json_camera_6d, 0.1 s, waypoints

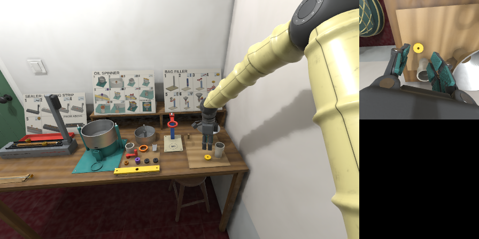R 156 133 835, 7 86 51, 25 -51 82, 53. Camera 667, 0 -85 -52
{"arm": {"position": [0.156, 0.133, 0.835], "rotation": [-0.965, -0.072, 0.254, 0.254, -0.510, 0.822], "gripper": 0.053}}

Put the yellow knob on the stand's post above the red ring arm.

{"arm": {"position": [0.162, 0.176, 0.858], "rotation": [-0.969, -0.063, 0.240, 0.238, -0.512, 0.826], "gripper": 0.053}}
